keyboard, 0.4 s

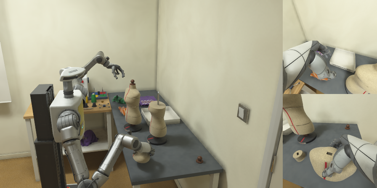R 9 903 1388, -18 80 58, 98 7 20, 89, tips 10 -3 134, 25 100 135, 7 104 135, -11 105 131. L -185 580 2058, 43 82 -36, -64 0 -77, 59, tips 12 -13 134, 25 -89 136, 7 -88 135, -11 -43 71. Base. Camera 985, 0 34 94, 100 0 0

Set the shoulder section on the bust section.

R> d18 r85 w35 x15
